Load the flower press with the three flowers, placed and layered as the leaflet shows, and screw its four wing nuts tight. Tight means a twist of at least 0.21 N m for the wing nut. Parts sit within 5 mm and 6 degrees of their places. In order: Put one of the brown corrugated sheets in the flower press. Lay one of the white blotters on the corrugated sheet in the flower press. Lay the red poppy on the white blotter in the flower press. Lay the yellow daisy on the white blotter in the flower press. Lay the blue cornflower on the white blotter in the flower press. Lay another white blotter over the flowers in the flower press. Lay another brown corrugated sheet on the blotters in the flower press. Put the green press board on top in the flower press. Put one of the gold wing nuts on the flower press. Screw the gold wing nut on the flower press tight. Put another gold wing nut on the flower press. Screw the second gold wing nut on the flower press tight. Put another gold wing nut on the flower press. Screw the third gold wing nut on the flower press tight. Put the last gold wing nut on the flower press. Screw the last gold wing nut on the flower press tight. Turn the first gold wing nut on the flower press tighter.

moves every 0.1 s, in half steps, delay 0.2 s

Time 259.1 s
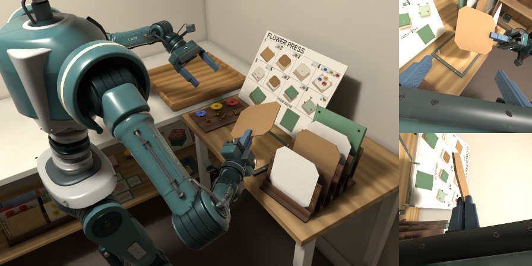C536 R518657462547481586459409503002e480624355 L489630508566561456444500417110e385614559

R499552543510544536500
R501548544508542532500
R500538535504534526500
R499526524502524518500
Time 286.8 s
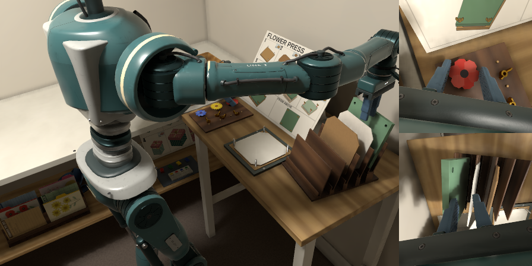C536 R601644454496600497419495442025e546581409 L513688561560580496493501400050e408625558

L501472494
L502448485500502500500
L510450447500510500500
L517468405499516503500
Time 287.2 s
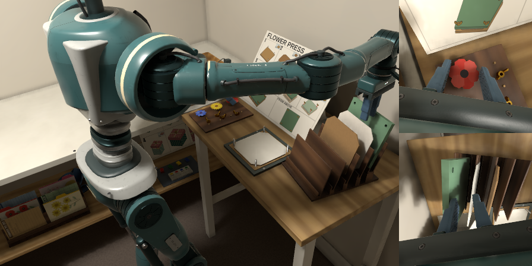C536 R601644454496600497419495442025e546581409 L514684560560580496493501400050e407625559

L522482383499520503500
L523490378500522500500
L524496375499522498500
L523500373498522501500
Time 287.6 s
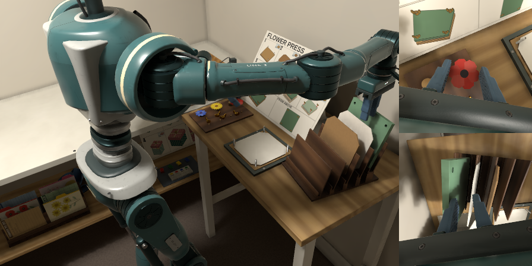C536 R601644454496600497419495442025e546581409 L517677540558580489481500402050e411625558

L521502374498522501500
L522502376500520500500
L521506374500520500500
L521508379500520500500
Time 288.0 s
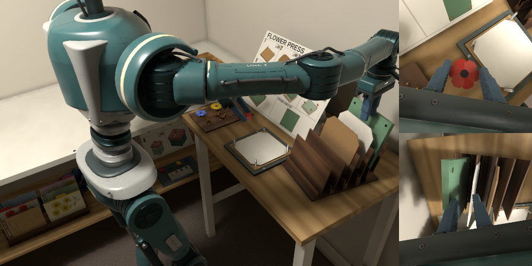C536 R601644454496600497419495442025e546581409 L522677512556580479465500406050e420629551

L521510379497522499500
L520508384497520499500
L516506408500516500500
L510504437500512500500
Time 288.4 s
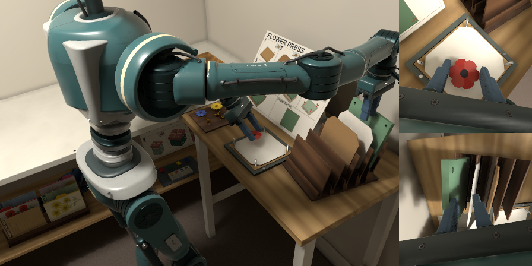C536 R601644454496600497419495442025e546581409 L527679485552580470451499413050e432633540

L504502469
L501500490
hold
L500500500
